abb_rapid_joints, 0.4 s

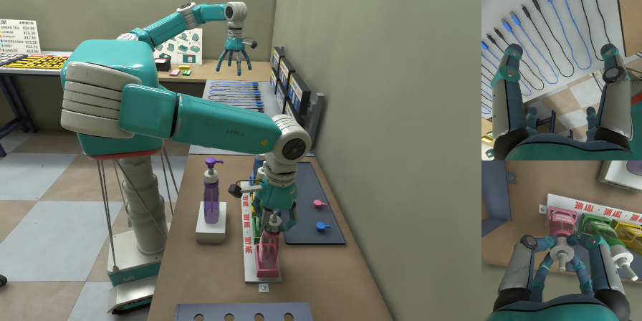R joints 30 116 -45 97 114 -73 -43, 324 -614 168, 0 0 -100, 77 64 0, 27, tips 0 -17 123, 18 0 122, 0 23 123, -22 0 123. L joints 105 49 -74 91 -70 97 -25, 463 139 293, 0 0 -100, 0 -100 0, 126, tips 0 73 123, 73 0 123, 0 -73 123, -73 0 123. Torso joints 412. Base. Camera 118 -954 602, 28 77 -57, 95 -31 5
T_ROB_R: MoveAbsJ [30.3,115.7,-45.2,97.2,113.5,-72.8,-43.2], vmax, fine, tool0;
T_ROB_R: g_MoveTo 27.0;
T_ROB_R: Set_thumb [0.0,-17.3,123.1];
T_ROB_R: Set_index [18.3,0.0,122.1];
T_ROB_R: Set_middle [0.0,23.0,122.7];
T_ROB_R: Set_ring [-22.0,0.0,123.1];
T_ROB_L: MoveAbsJ [105.4,49.1,-74.4,90.7,-69.6,96.8,-24.6], vmax, fine, tool0;
T_ROB_L: g_MoveTo 126.1;
T_ROB_L: Set_thumb [0.0,72.7,123.1];
T_ROB_L: Set_index [72.8,0.0,123.1];
T_ROB_L: Set_middle [0.0,-72.8,123.1];
T_ROB_L: Set_ring [-72.8,0.0,123.1];
Set_torso [412.4];
Set_base [0.0,0.0,0.0];

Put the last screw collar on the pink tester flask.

T_ROB_R: MoveAbsJ [28.2,115.4,-43.1,97.5,113.3,-72.7,12.2], vmax, fine, tool0;
T_ROB_R: g_MoveTo 11.6;
T_ROB_R: Set_thumb [-1.0,-5.3,118.1];
T_ROB_R: Set_index [6.3,4.0,116.6];
T_ROB_R: Set_middle [-6.0,1.1,112.7];
T_ROB_R: Set_ring [1.0,3.0,112.1];
T_ROB_L: MoveAbsJ [105.4,49.1,-74.4,90.6,-69.6,96.9,-24.6], vmax, fine, tool0;
Set_base [-0.1,0.0,0.0];
